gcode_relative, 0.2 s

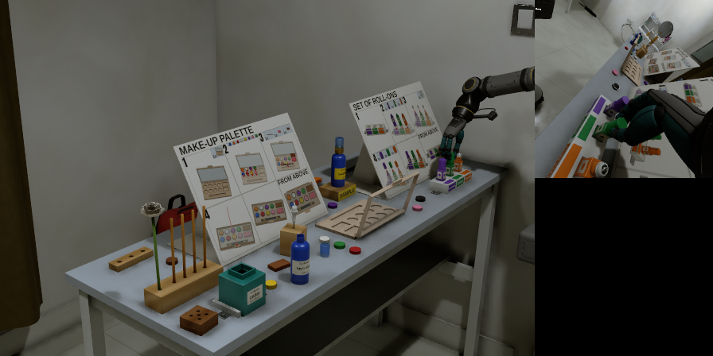R 513 -100 94, 0 2 -100, 17 98 2, 13, tips 13 25 104, 18 51 105, 4 50 105. Base. Camera -389 1744 739, 63 -70 -34, -74 -67 0

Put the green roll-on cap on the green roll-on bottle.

G91 G1 X0.3 Y0.4 Z-0.3 A0.2 B-0.3 C-24.4 S0.0
